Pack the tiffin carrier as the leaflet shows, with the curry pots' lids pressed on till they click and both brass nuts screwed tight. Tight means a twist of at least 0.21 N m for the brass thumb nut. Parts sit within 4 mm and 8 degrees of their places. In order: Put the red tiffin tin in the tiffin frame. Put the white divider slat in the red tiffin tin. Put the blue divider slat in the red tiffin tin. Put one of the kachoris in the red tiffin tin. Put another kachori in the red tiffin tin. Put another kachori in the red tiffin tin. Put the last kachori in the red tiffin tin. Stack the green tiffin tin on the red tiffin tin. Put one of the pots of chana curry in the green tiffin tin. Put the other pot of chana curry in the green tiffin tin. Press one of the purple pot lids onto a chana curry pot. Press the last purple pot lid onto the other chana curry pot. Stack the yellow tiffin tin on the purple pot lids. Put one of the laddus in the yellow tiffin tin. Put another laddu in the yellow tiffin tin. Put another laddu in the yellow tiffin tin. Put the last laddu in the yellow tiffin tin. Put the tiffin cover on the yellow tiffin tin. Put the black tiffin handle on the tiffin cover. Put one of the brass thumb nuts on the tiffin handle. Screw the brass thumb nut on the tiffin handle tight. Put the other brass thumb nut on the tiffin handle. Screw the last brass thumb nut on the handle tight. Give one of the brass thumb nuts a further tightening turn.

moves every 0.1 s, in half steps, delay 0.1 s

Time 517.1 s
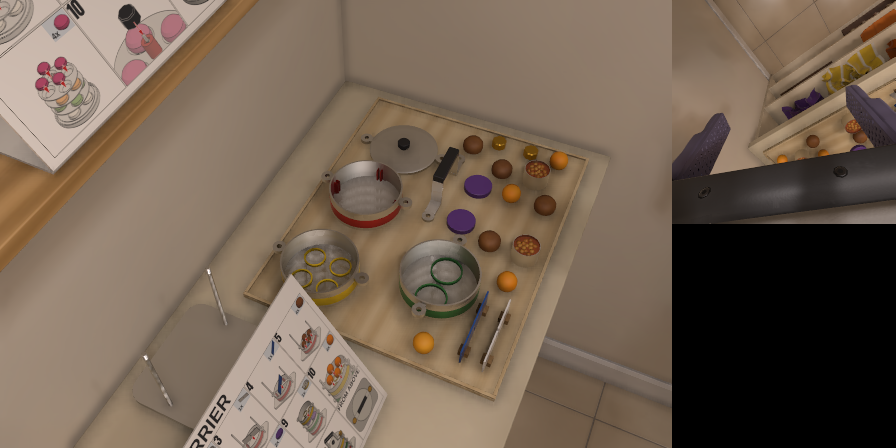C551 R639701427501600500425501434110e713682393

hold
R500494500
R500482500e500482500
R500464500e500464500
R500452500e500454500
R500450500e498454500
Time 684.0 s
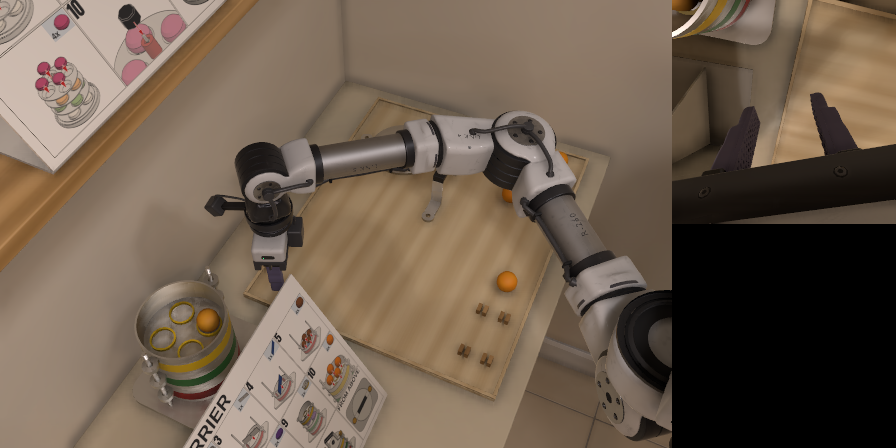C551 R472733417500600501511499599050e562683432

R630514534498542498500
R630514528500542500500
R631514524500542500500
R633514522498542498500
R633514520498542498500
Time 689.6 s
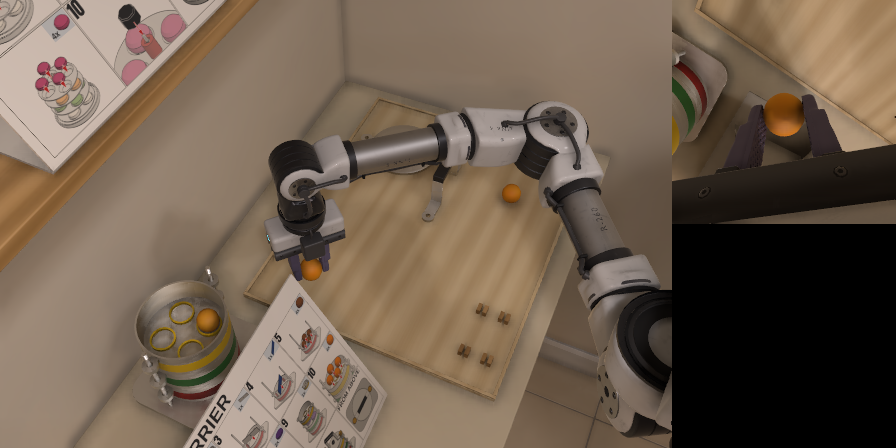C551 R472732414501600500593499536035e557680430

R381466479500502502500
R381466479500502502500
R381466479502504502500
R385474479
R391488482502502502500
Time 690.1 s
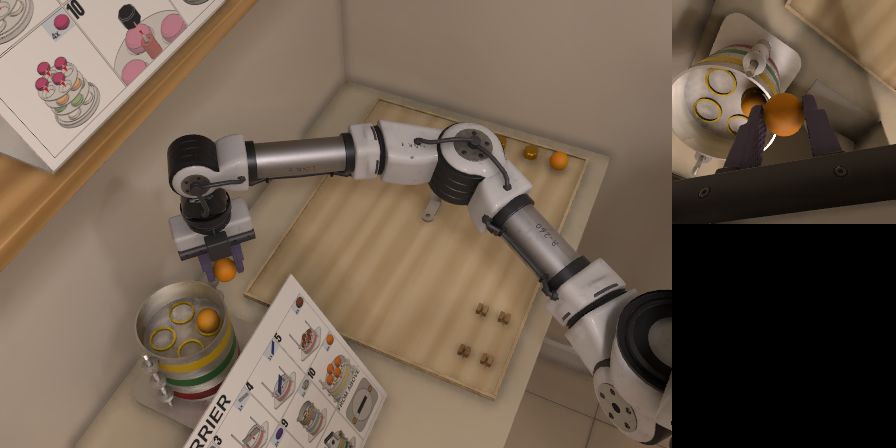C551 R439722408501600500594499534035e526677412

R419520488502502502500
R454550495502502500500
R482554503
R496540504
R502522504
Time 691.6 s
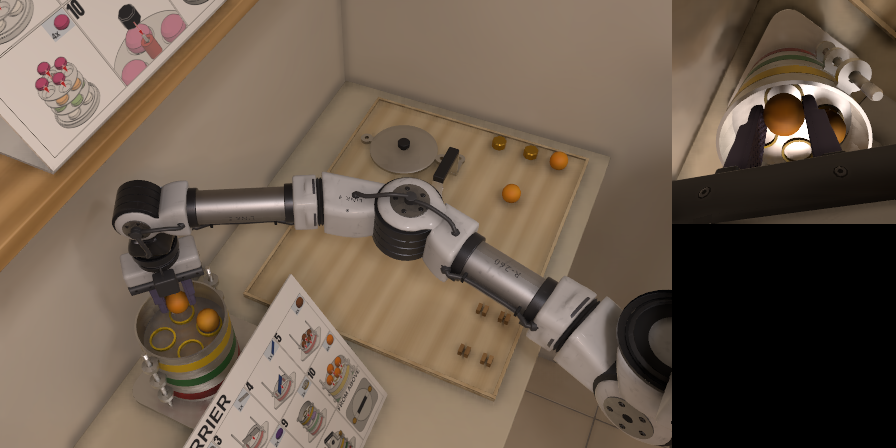C551 R424741405500600501595499532035e515687404

R500518500
R500508500
hold
hold
R500500500500500500515
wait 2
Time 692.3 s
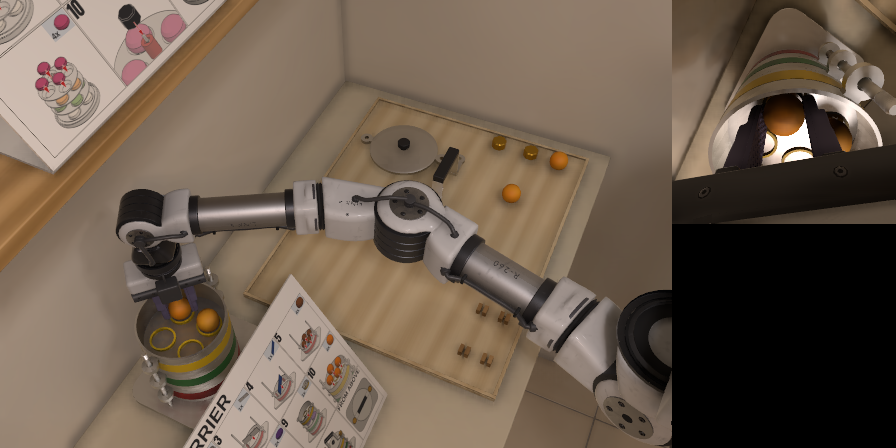C551 R424744405500600501595500532035e515688404

hold
hold
hold
R500498500
R500490500
R502476500
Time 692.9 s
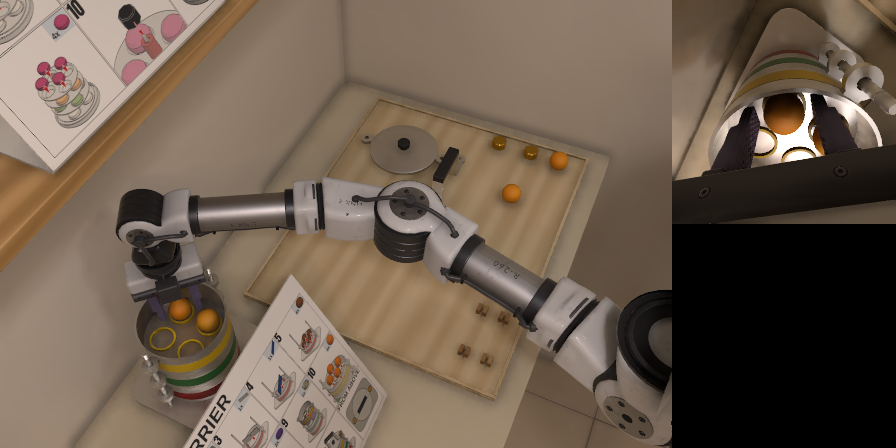C551 R424743405500600501595499532050e515688404

R504450500
R510426503
R537414511500498500500
R571420519
R600454530500498500500e596478581
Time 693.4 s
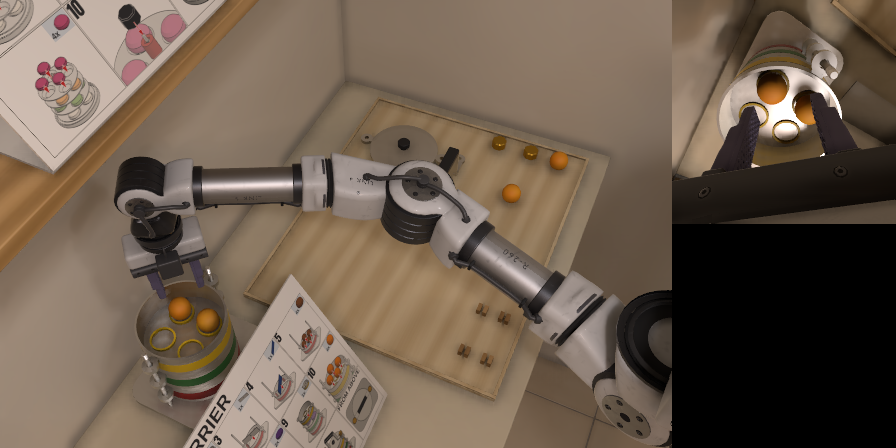C551 R432725407500600501594500533050e523678410

R618490535
R625514539498498498500
R625520541498496498500
R623522545
R621522549
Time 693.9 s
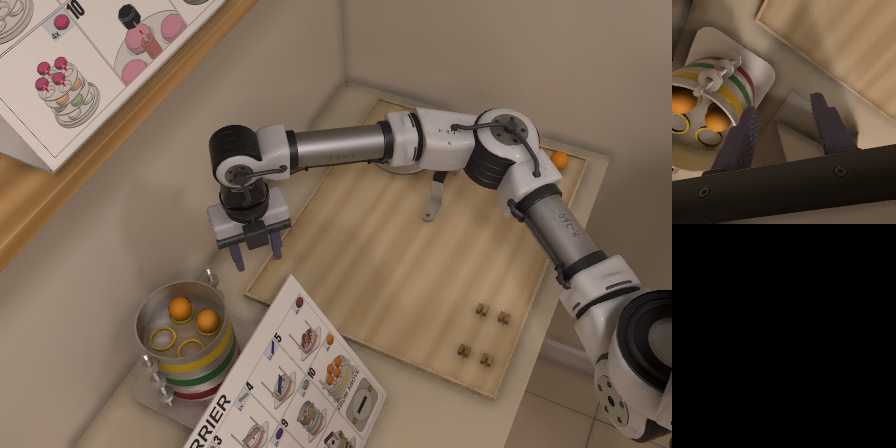C551 R465726418500600501594500535050e555678429

R620522555498498498500
R618522559498496498500
R616522563
R613522565500498500500e614526509
R611522567500496500500e610524500
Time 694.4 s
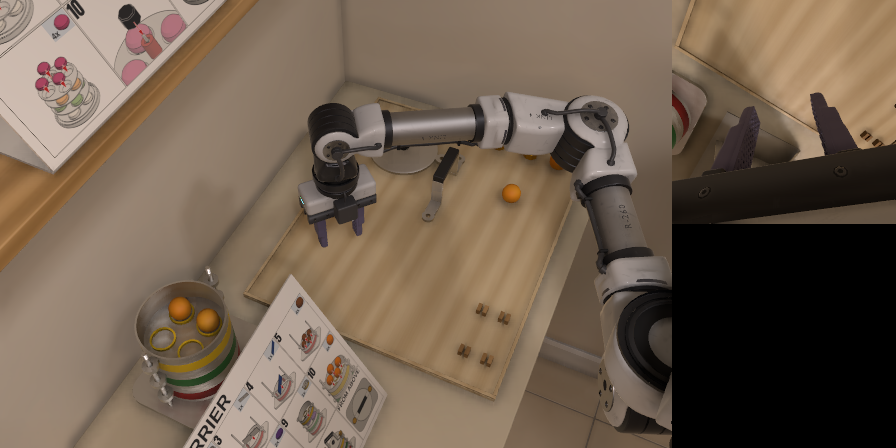C551 R496732434500600501593500537050e587683435

R611522569e605518492
R609522570500498498500e599516485
R609522570500498498500
R607520570500498498500
R607520572500498500500
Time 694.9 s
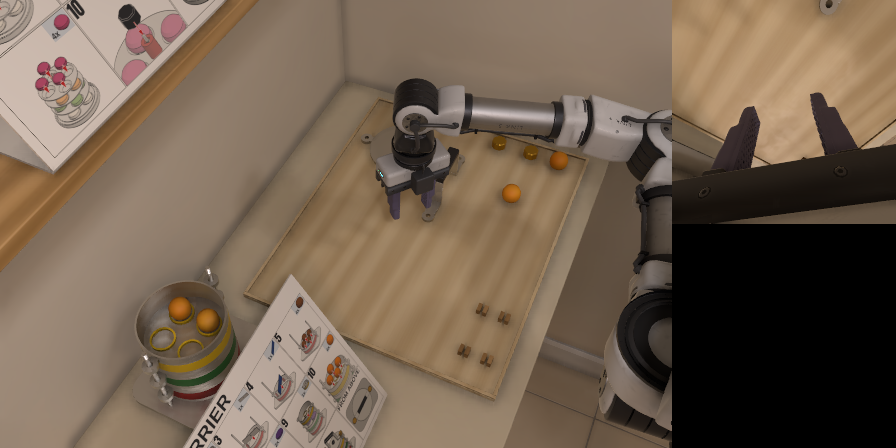C551 R526738453500600501592499540050e614687430

R607522572500496500500
R607522570
R607520570500498498500
R607520570500498498500
R607520572500498500500
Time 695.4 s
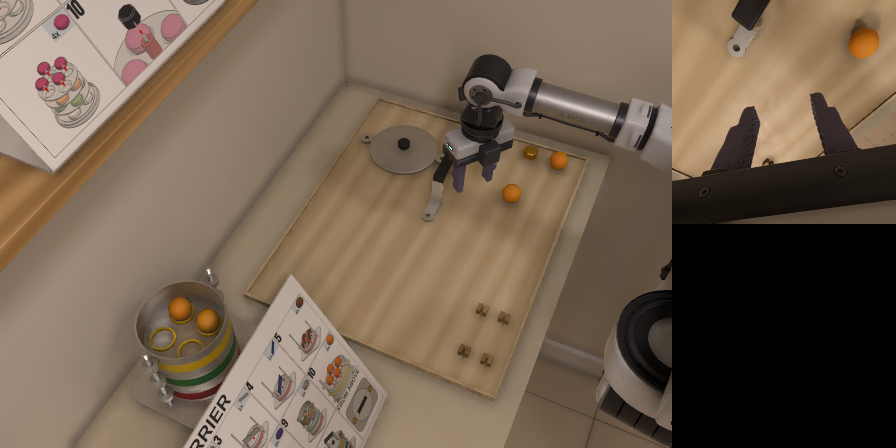C551 R555743472501600500591499542050e631691422

R603524568500498500500
R578540552
R548556532502498498500
R521554516
R508538505
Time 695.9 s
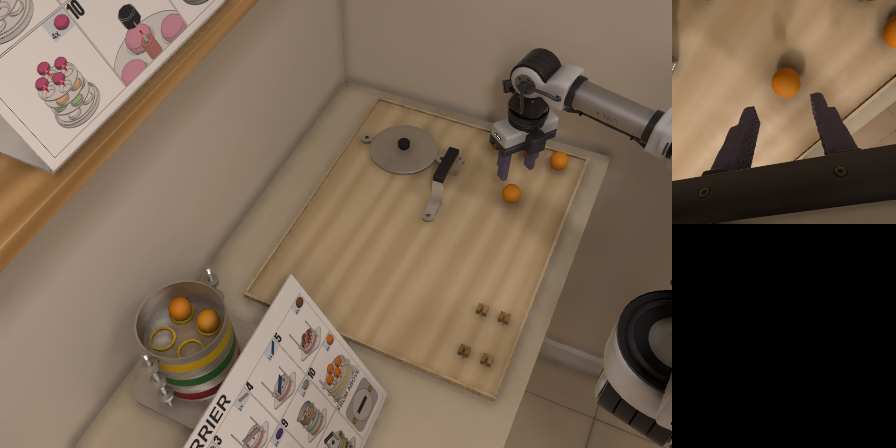C551 R573755484501600500590499544050e636697419

R500518500
hold
hold
R500500500
R500504500
R500520500e498520500
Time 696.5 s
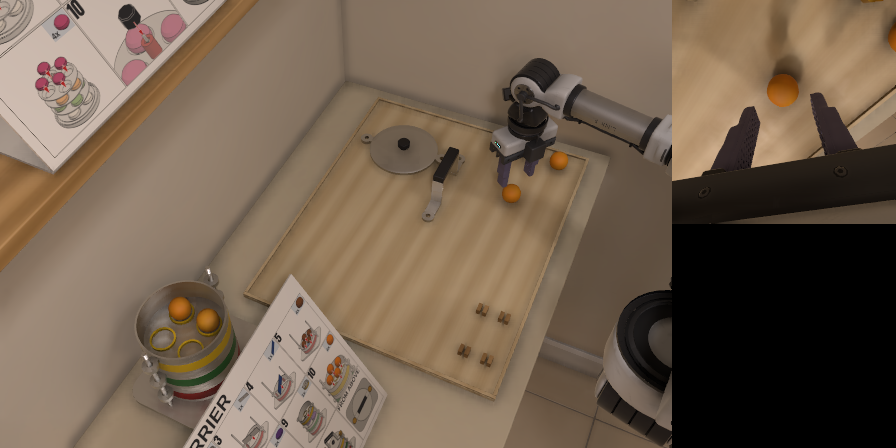C551 R573757484501600501590499544050e637698419

R498540500498500502500e498532500
R498550500e498528500
R498550500
R498536500
R500524500
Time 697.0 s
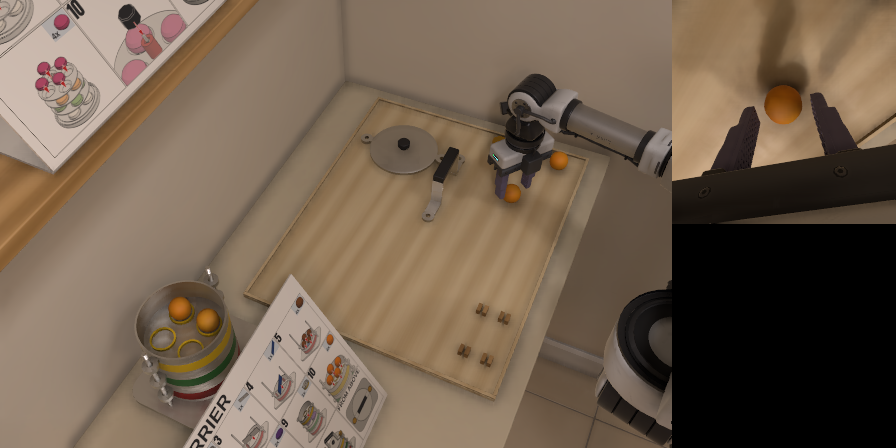C551 R572768484500600499590500544050e636705419

R502512500
hold
hold
hold
R498500500500500500482
hold
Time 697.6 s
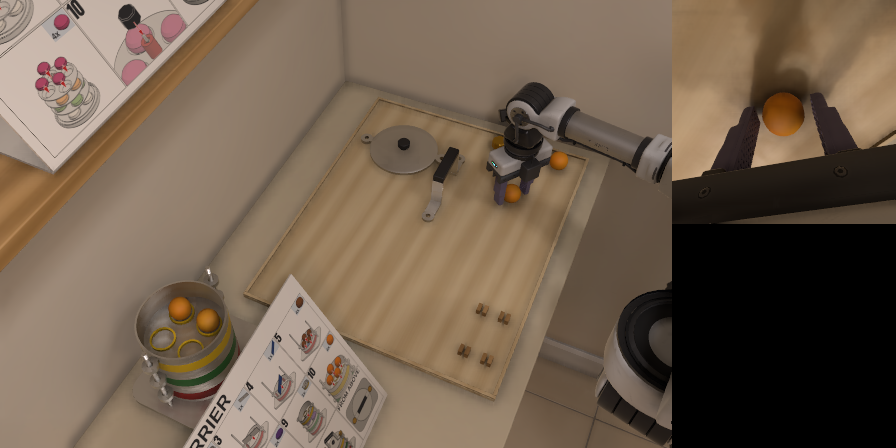C551 R572770484500600500590500544050e636705419

R500500500
hold
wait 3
R500498500500500500495
hold
R500500500
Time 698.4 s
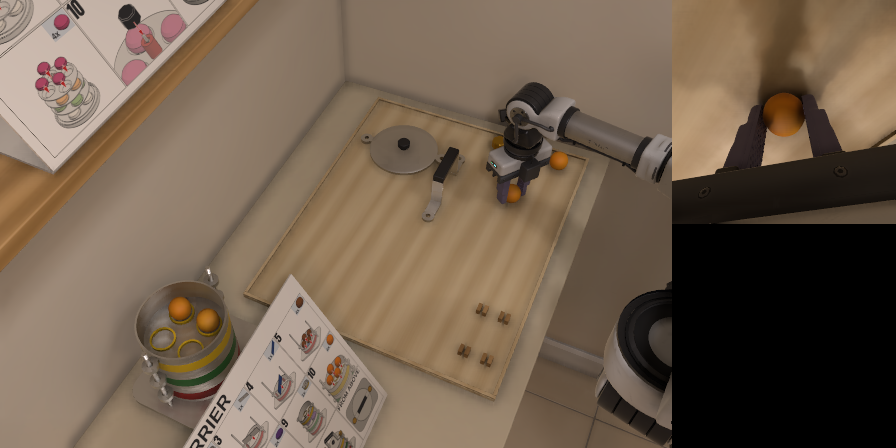C551 R572770484500600500590500544035e636705419

hold
R500490500
R500468500
R485448491
R458438471
R428444450500502500500
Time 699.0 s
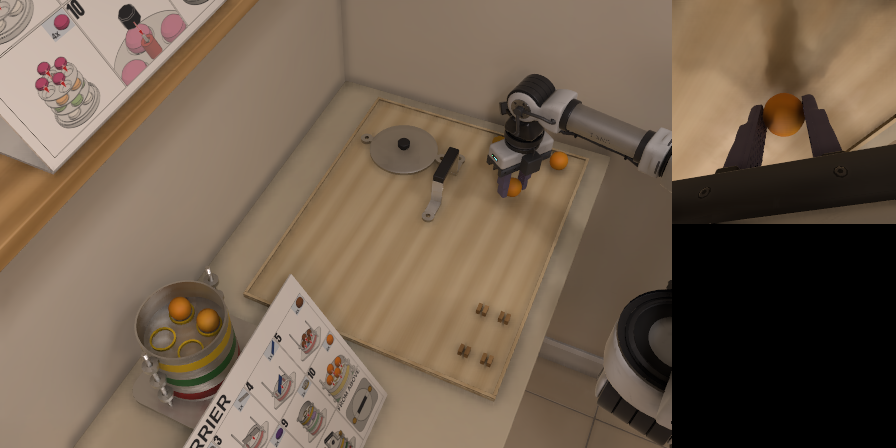C551 R570762482500600500590500544035e636700419

R407458435
R395470428500502500500
R393474428500504500500
R393474426e443492532
R393474426500502500500e435494531
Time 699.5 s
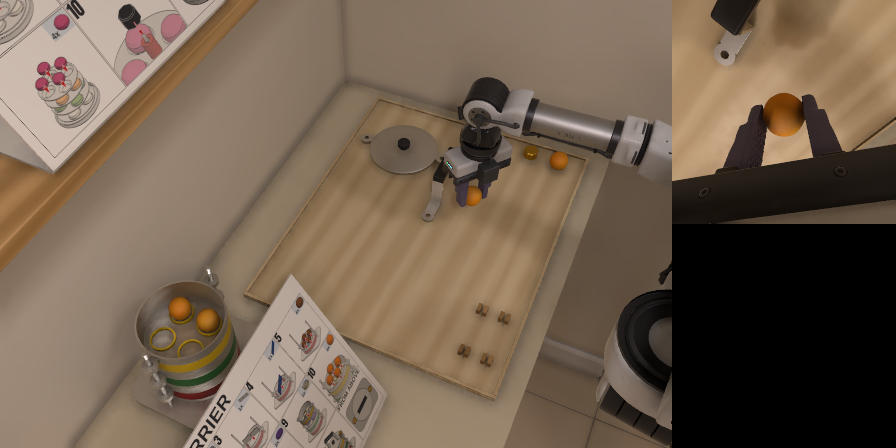C551 R544752464500600501591499542035e625696426

R393474428500502500500
R393476428
R393474426500502500500
R393474426500504500500
R393472428
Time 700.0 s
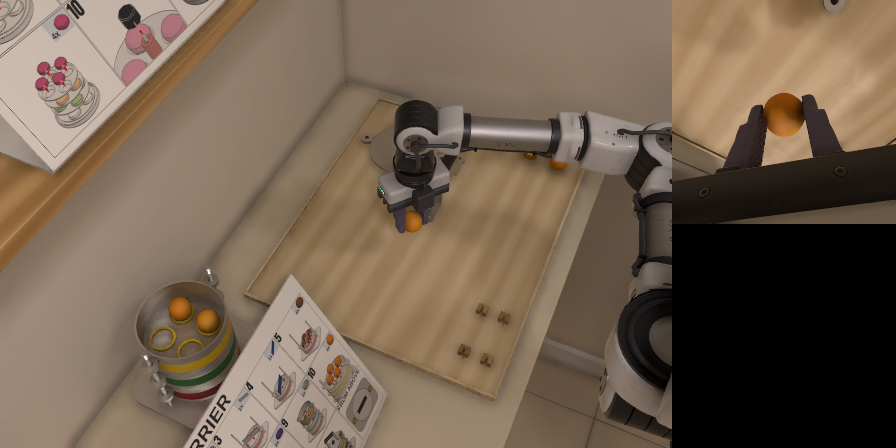C551 R515745444501600501592499540035e602691434

R393472428500502502500
R393474426500504502500
R393474426e388488498
R391474428500502500500
R391474428500502500500
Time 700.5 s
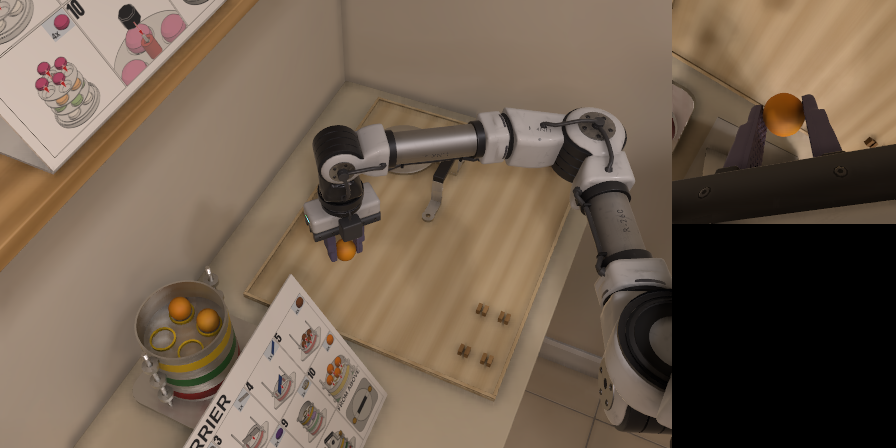C551 R486738424501600501593499537035e572687435

R393472426500502502500
R395474426500502502500
R393474428500504502500
R393474428
R393474426502502502500
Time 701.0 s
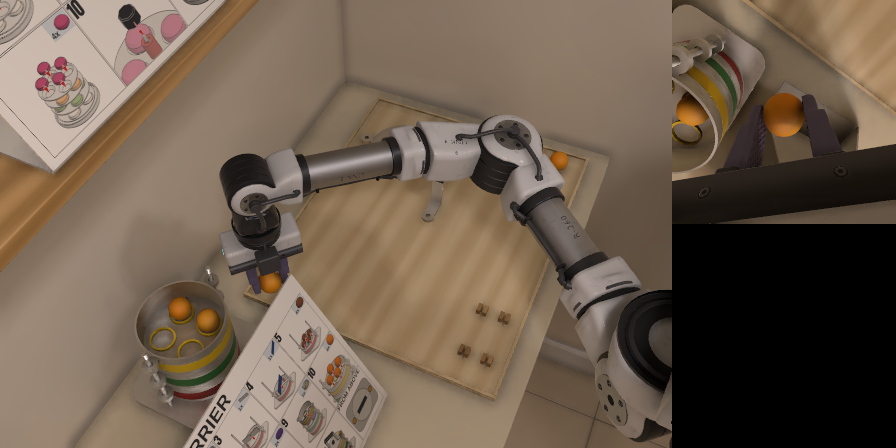C551 R456730405501600501594499534035e541682424

R393474426502502500500
R405486435500502500500
R426508450500502502500
R452526470
R481532489
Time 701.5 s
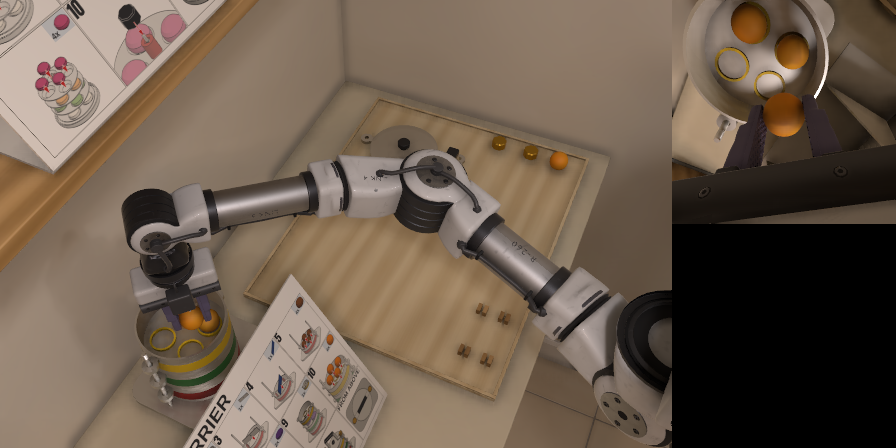C551 R432728387500600501594499533035e519681407

R496526500
hold
hold
hold
R500514500
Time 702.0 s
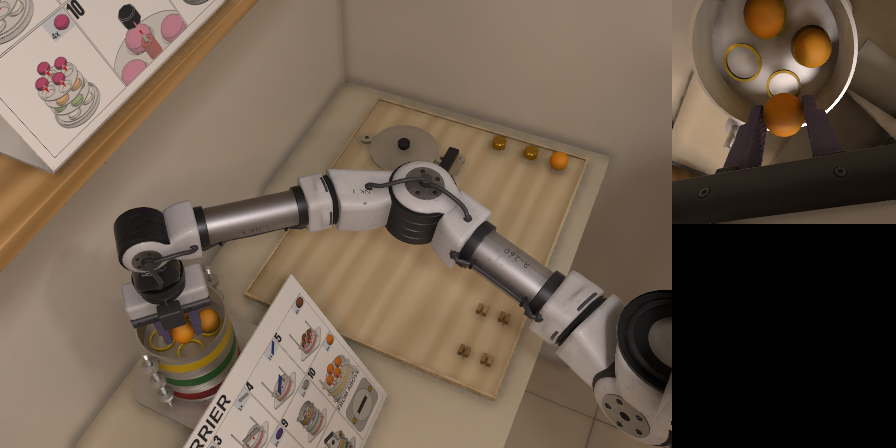C551 R431732387500600501595500533035e519683407

R500528500
R500534500
R500532500
R500532500
R500530500
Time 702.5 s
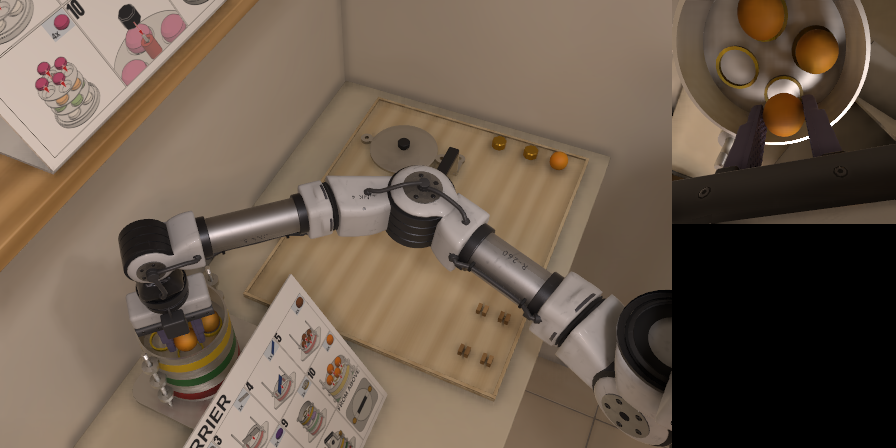C551 R431739387500600501594500533035e519686408

R500526500e498518502
R500518500e498520502
R500510500e502510502
hold
hold
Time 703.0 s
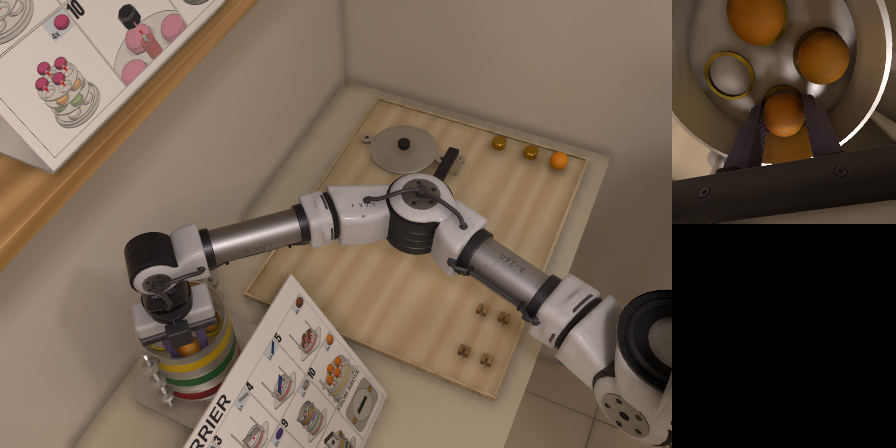C551 R431745387500600501594500533035e519690409

hold
R500500500500500500515
hold
hold
hold
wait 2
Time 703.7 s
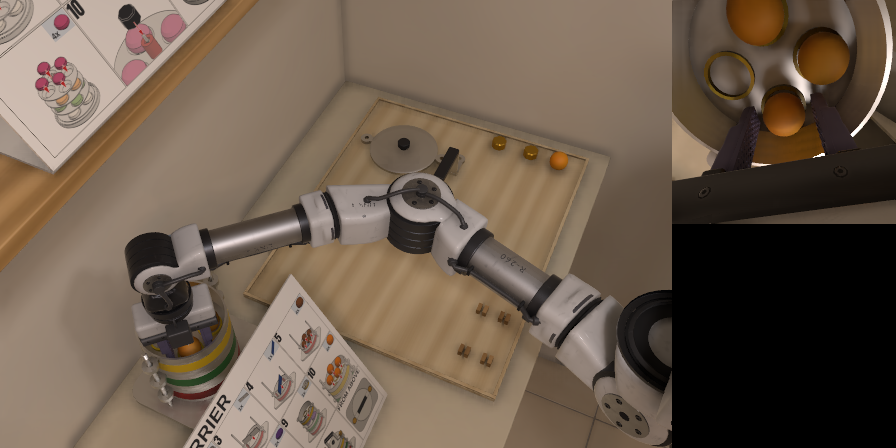C551 R431745387500600501594500533050e519690409

R500494500
R500484500
R500464502
R502438502
R527436518500492500500
R567458545500480500500
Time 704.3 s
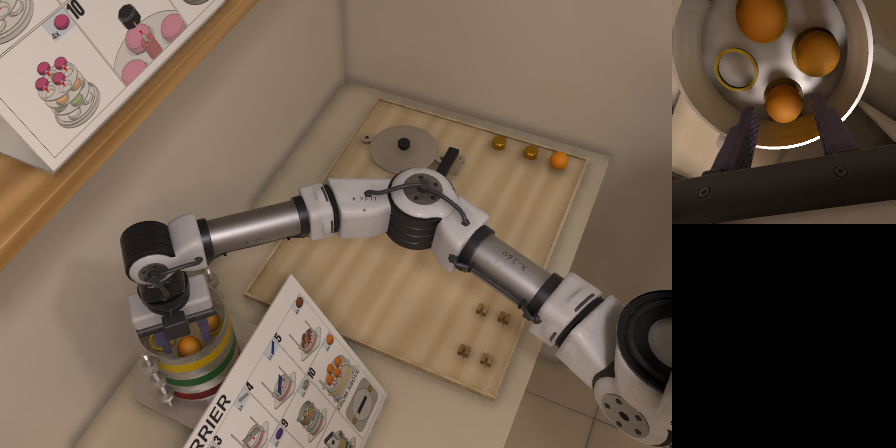C551 R431735387500600501594500534050e521684410

R597484569500474498500
R606500578500470498500
R609508576498468500500
R611512576498468500500
R611514576500468498500
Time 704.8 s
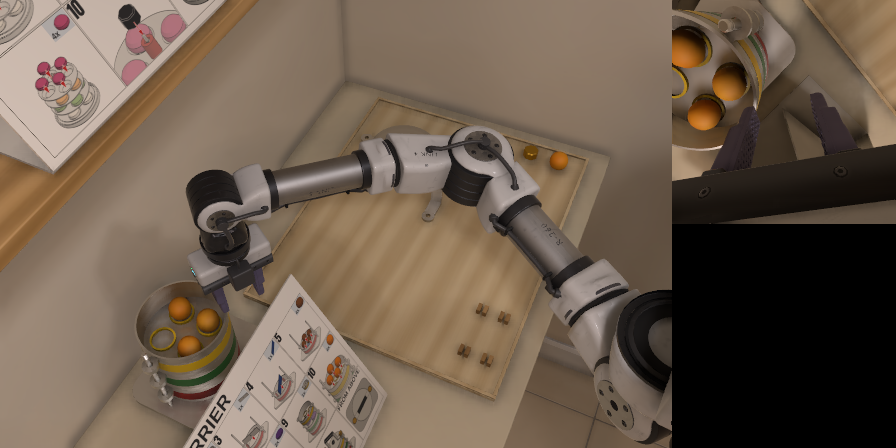C551 R457732406499600501582500557050e549684428

R611512576500468498500e613520541
R611512576500468498500
R611512576498470498500
R609510576498470498500
R609510576500468498500
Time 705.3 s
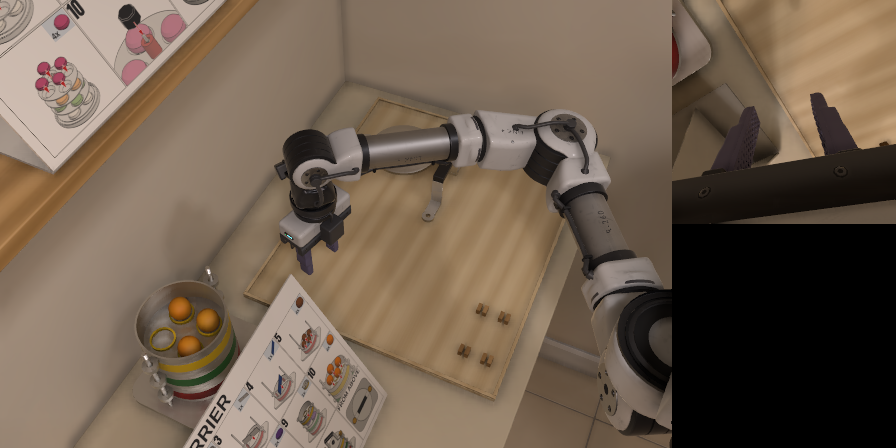C551 R487735426500600501562499578050e580688436

R609510576500468498500
R609510576500470500500
R609512576500470500500
R609512576500468498500
R609510576500468498500
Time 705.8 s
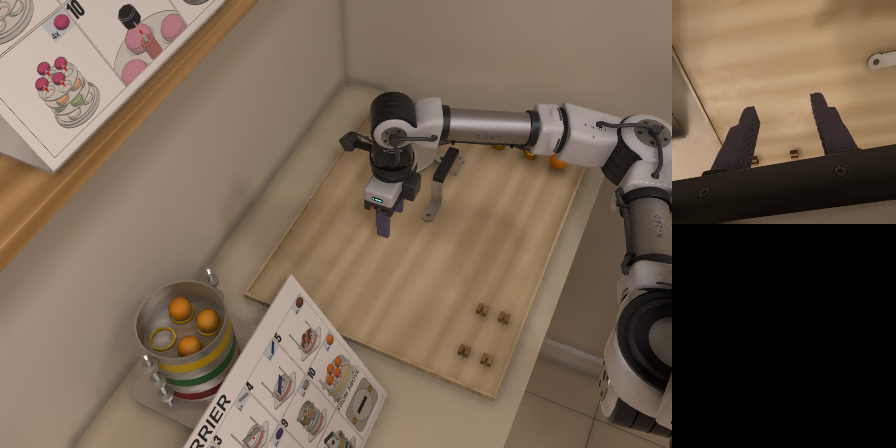C551 R517738447500600501537499593050e609691432

R607510576500470500500
R609510576500470500500e570518473
R609510576500468498500
R607512576500468498500
R607512574500468500500
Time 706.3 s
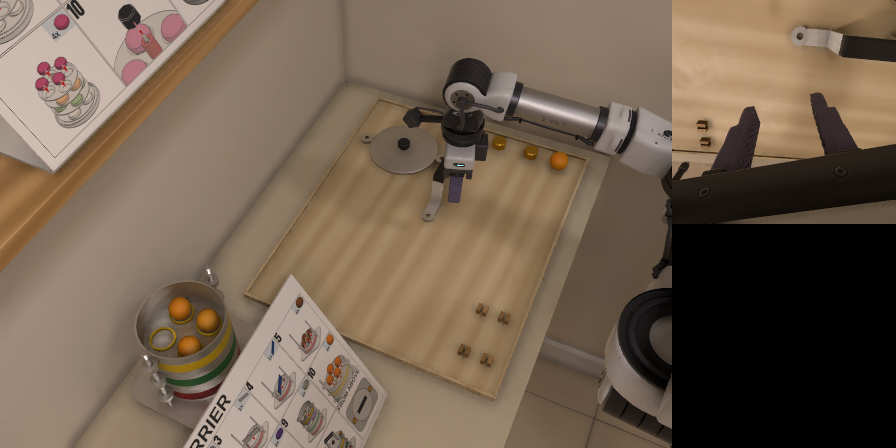C551 R546741468500600500508500600050e627695425

R609510574500468500500
R609510576502468500500
R607510576502468500500
R607510576500468498500
R609510576500470498500
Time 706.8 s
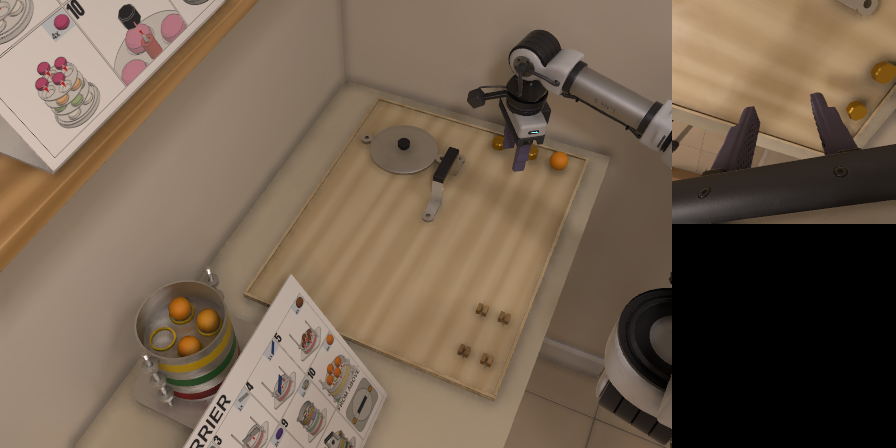C551 R575744488500600500479500598050e635695420

R607510576502470500500
R591524565502472500500
R565546547502480498500
R534556527500488498500e492530503
R511550511e496532500
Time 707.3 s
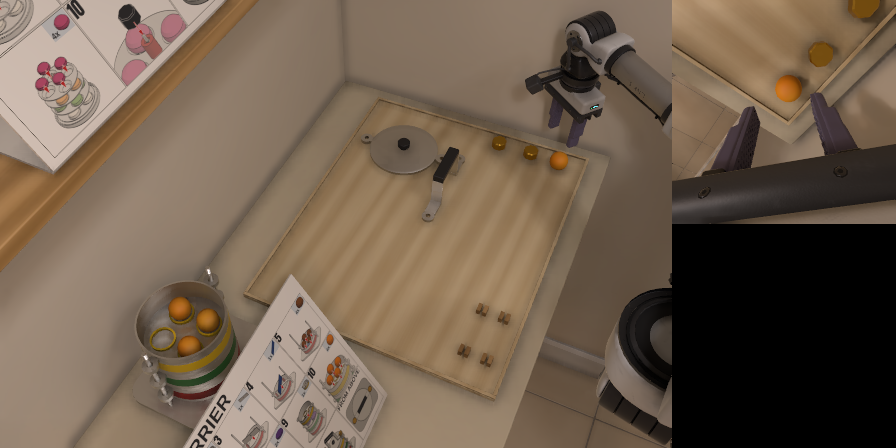C551 R599751504500600500457500590050e634699421

R500532502
hold
hold
hold
R500520500
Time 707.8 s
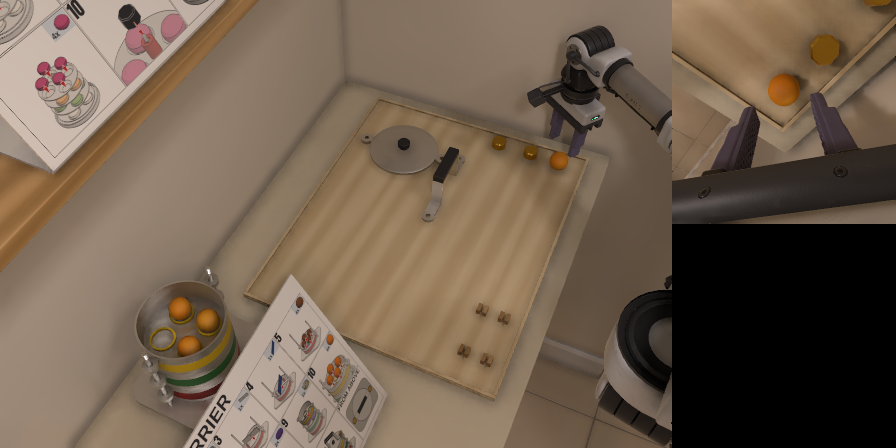C551 R599757505501600500456501590050e633701421

R498542500502500500500
R498552500
R500548500
R500536500
R500524500
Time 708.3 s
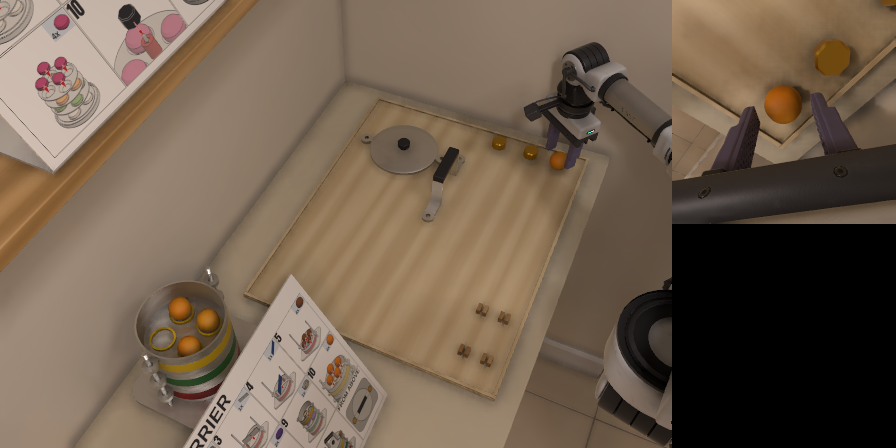C551 R599768505501600500456500590050e633707420

R500512500
R500504500
hold
hold
R500500500500500500482
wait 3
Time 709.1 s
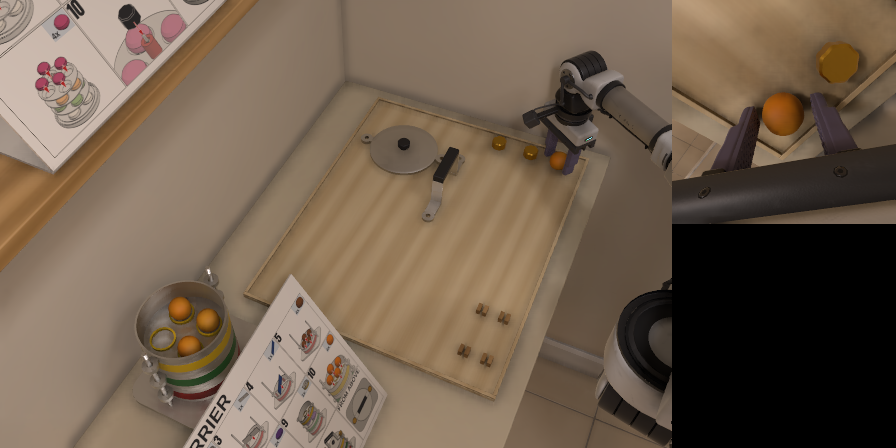C551 R599770505501600501456500590050e633708420

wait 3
R500500500500500500495
hold
hold
R500480500
R496458498
R473442480
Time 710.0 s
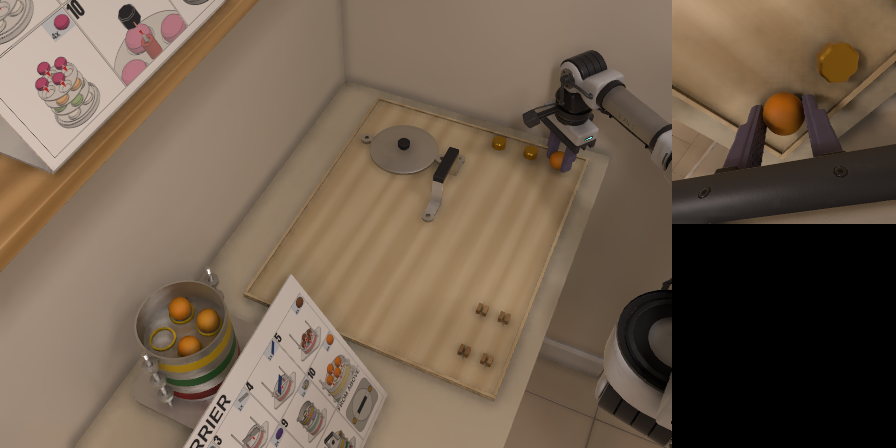C551 R599767505501600501456500590035e634705420

R445440458
R420452438500498500500
R403470425
R398478420498498500500
R396478418
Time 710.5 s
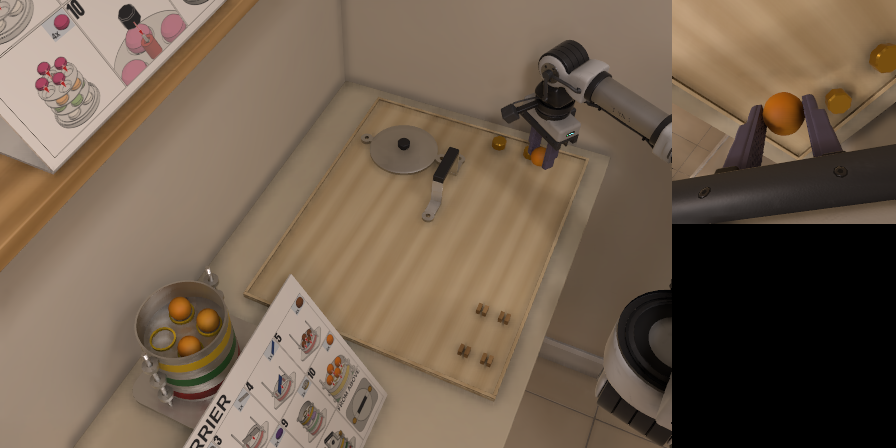C551 R581755490501600501455499589035e637701419

R396480418498498502500e483502511
R396480420498496502500e479502514
R396480420e464496523
R396480420500498500500e456494527
R394476422500498500500e450490528
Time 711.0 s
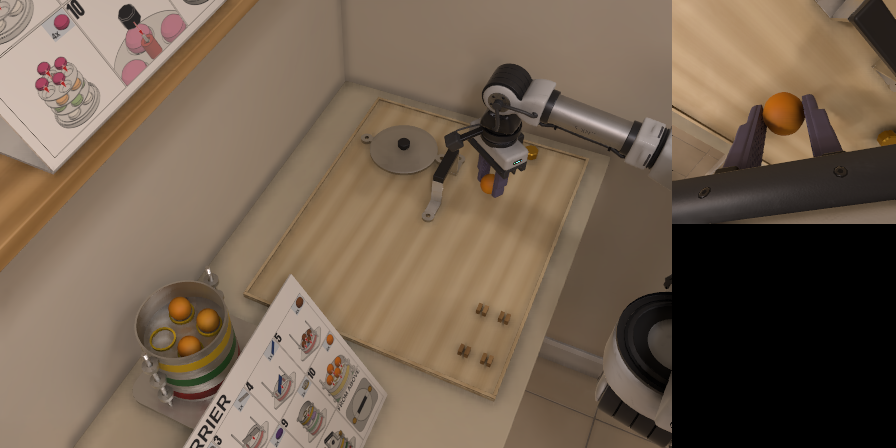C551 R553749469501600501453500588035e630699423

R394480422
R393480424498498500500
R393480426500496500500
R391478428
R391478430500498502500
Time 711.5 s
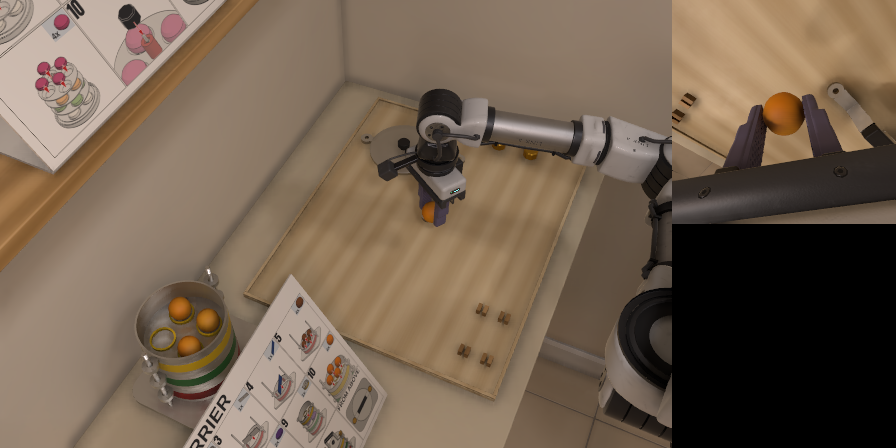C551 R524744448501600501451500587035e610696432

R391478432
R389478433500496502500
R387478435e387488510
R387480435500498500500e382492501
R386480437500498500500e378484491
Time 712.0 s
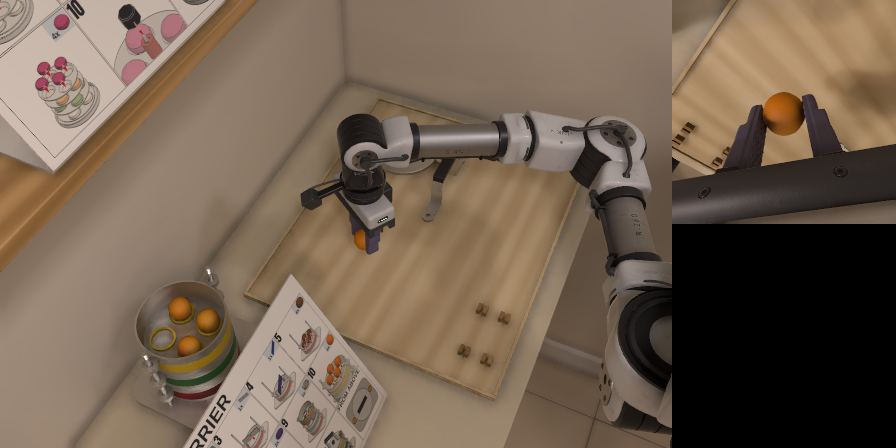C551 R494738430501600501449499586035e580692436

R386478439e383484483
R384478441500498502500e380482473
R384480443500496502500e384482465
R384480445
R382478445
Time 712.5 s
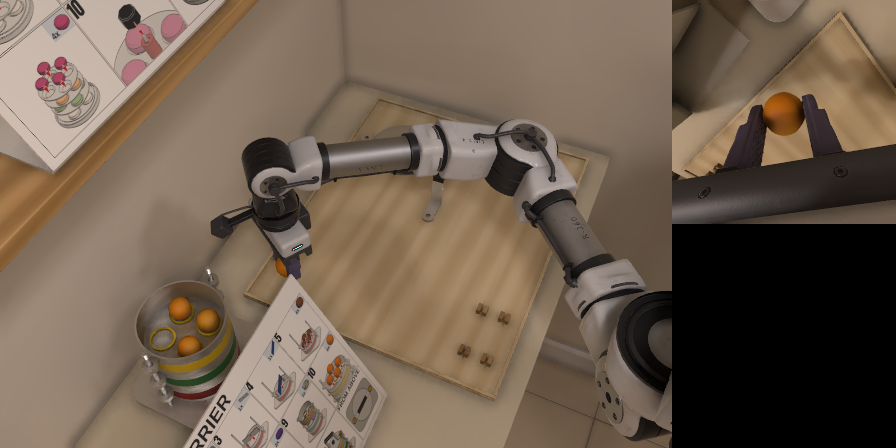C551 R462732414501600501447500585035e547687428

R382480443500498502500
R384480443
R384480445502496502500
R386482447
R407500457
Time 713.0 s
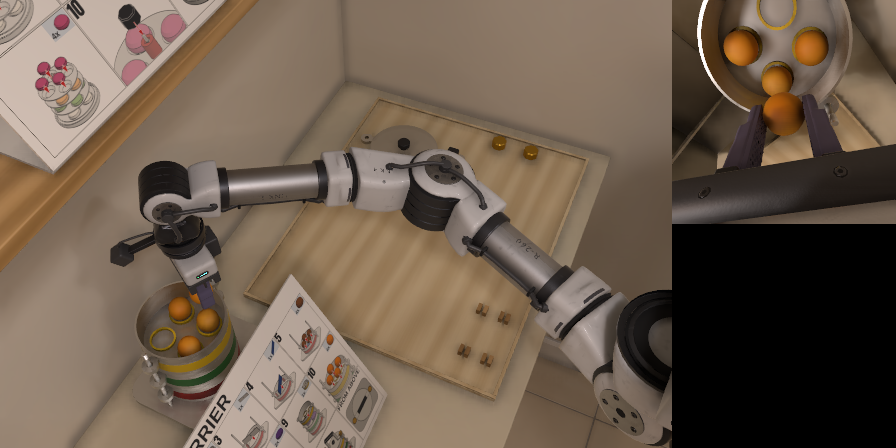C551 R430726398501600501445500584035e516682404

R434520471
R465532487
R488532499500498500500
R500520504
hold
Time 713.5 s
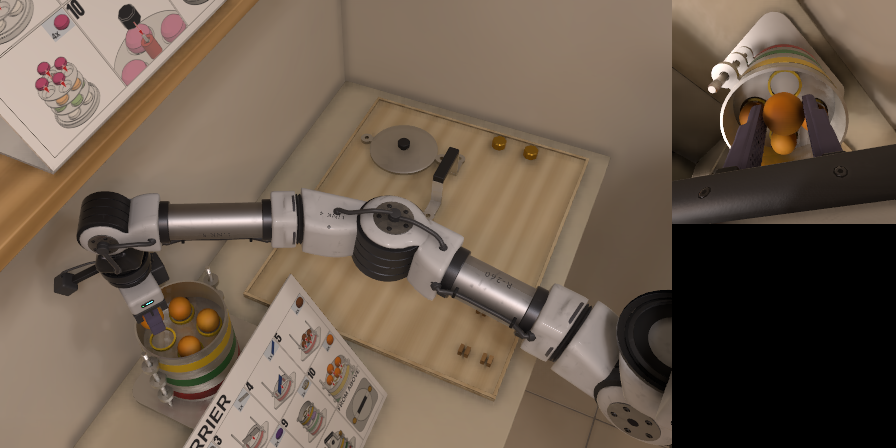C551 R418731393500600501444499583035e508685394

hold
hold
R500514502
R500528500
R500534500
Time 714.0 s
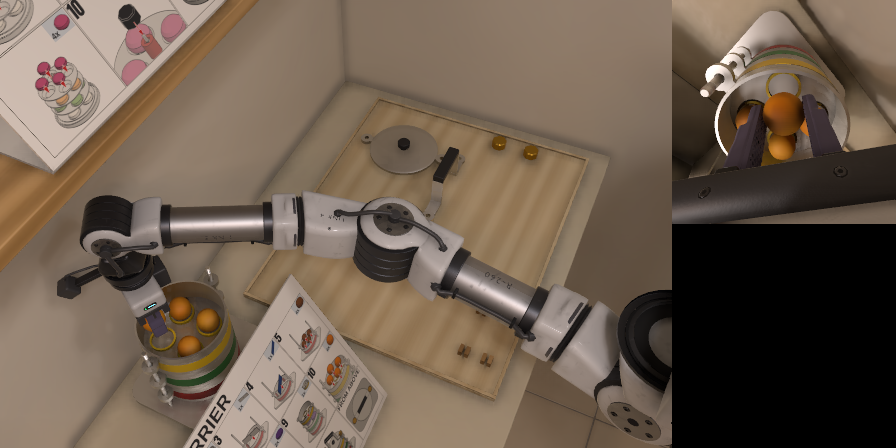C551 R418735393500600501444499583035e508687395

R500532500
R500530500500500502500
R500530500
R500524502
R500518500
